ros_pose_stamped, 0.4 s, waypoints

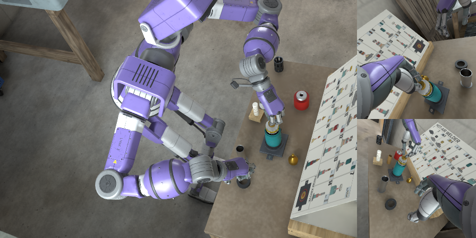R 382 -292 183, 1 0 -100, 71 71 0, 58, tips 15 10 124, 24 84 126, 6 83 125, -10 40 66. L 432 -51 181, 2 -2 -100, -77 63 -2, 5, tips 15 -37 125, 24 -57 125, 6 -57 125, -10 -40 66. Base. Camera 709 -817 1527, -38 42 -82, 91 35 -23
right_pose: {position: {x: 0.3816, y: -0.2925, z: 0.1831}, orientation: {x: 0.383, y: 0.924, z: 0.001, w: 0.004}}
right_gripper: {position: 0.0585}
right_thumb: {thumb_x: 0.0149, thumb_y: 0.0099, thumb_z: 0.1243}
right_index: {index_x: 0.0236, index_y: 0.0837, index_z: 0.1257}
right_middle: {middle_x: 0.0064, middle_y: 0.0831, middle_z: 0.1249}
right_ring: {ring_x: -0.0100, ring_y: 0.0404, ring_z: 0.0660}
left_pose: {position: {x: 0.4316, y: -0.0508, z: 0.1815}, orientation: {x: -0.428, y: 0.904, z: -0.011, w: 0.003}}
left_gripper: {position: 0.0051}
left_thumb: {thumb_x: 0.0153, thumb_y: -0.0368, thumb_z: 0.1246}
left_index: {index_x: 0.0239, index_y: -0.0567, index_z: 0.1253}
left_middle: {middle_x: 0.0062, middle_y: -0.0572, middle_z: 0.1249}
left_ring: {ring_x: -0.0099, ring_y: -0.0402, ring_z: 0.0662}
base: {forward: 0.0000, left: 0.0000, turn_left: 0.000}

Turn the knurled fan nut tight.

right_pose: {position: {x: 0.3818, y: -0.2929, z: 0.1828}, orientation: {x: 0.383, y: 0.924, z: 0.001, w: 0.004}}
right_thumb: {thumb_x: 0.0150, thumb_y: 0.0100, thumb_z: 0.1243}
right_index: {index_x: 0.0236, index_y: 0.0839, index_z: 0.1257}
right_middle: {middle_x: 0.0063, middle_y: 0.0832, middle_z: 0.1249}
right_ring: {ring_x: -0.0100, ring_y: 0.0403, ring_z: 0.0653}
left_pose: {position: {x: 0.4320, y: -0.0519, z: 0.1771}, orientation: {x: -0.648, y: 0.762, z: -0.010, w: 0.009}}
left_gripper: {position: 0.0058}
left_thumb: {thumb_x: 0.0149, thumb_y: -0.0365, thumb_z: 0.1251}
left_index: {index_x: 0.0243, index_y: -0.0571, index_z: 0.1253}
left_middle: {middle_x: 0.0065, middle_y: -0.0578, middle_z: 0.1252}
left_ring: {ring_x: -0.0099, ring_y: -0.0402, ring_z: 0.0666}
base: {forward: -0.0001, left: 0.0002, turn_left: 0.000}
